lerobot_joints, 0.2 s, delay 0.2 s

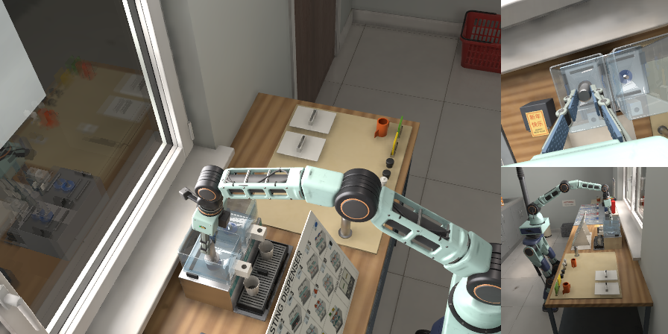R joints 0 56 8 47 -8 67 6, 744 35 238, 17 0 -99, 1 -100 0, 29. Torso joints 415. Base. Camera 203 801 1583, 30 -59 -75, -93 -36 -8
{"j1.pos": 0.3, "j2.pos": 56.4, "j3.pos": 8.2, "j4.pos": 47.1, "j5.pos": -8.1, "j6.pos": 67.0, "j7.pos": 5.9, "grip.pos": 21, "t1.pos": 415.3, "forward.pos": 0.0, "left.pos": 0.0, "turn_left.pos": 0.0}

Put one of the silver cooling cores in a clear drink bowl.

{"j1.pos": 0.4, "j2.pos": 56.2, "j3.pos": 8.2, "j4.pos": 47.9, "j5.pos": -8.1, "j6.pos": 66.4, "j7.pos": 5.9, "grip.pos": 0, "t1.pos": 415.3, "forward.pos": 0.0, "left.pos": -0.2, "turn_left.pos": 0.0}
